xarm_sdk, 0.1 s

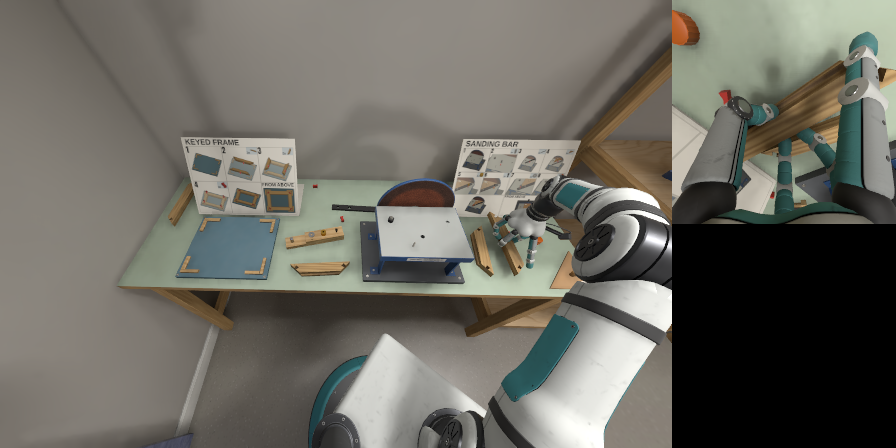R 725 26 55, 3 0 -100, -58 81 -2, 33, tips 0 -24 146, 100 -33 140, 14 20 145, -13 21 145, -101 -33 139. Base. Camera 3 233 735, 47 37 -80, 62 -78 0
arm.set_servo_cartesian([724.9, 25.8, 55.4, -179.0, 1.7, -144.4])
arm.set_gripper_position(178)
arm.move_thumb(0.0, -24.3, 146.0)
arm.move_index(100.4, -32.5, 139.7)
arm.move_middle(13.8, 20.4, 145.4)
arm.move_ring(-13.5, 20.7, 145.4)
arm.move_little(-100.8, -32.8, 139.4)
base.move(0.0, 0.0, 0.0)

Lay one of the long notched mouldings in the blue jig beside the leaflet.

arm.set_servo_cartesian([711.3, 37.7, 109.0, -176.4, 8.0, -151.6])
arm.set_gripper_position(98)
arm.move_thumb(0.0, -11.7, 139.9)
arm.move_index(100.5, -32.6, 139.8)
arm.move_middle(10.8, 10.4, 141.4)
arm.move_ring(-11.5, 11.7, 142.4)
arm.move_little(-100.6, -32.7, 139.8)
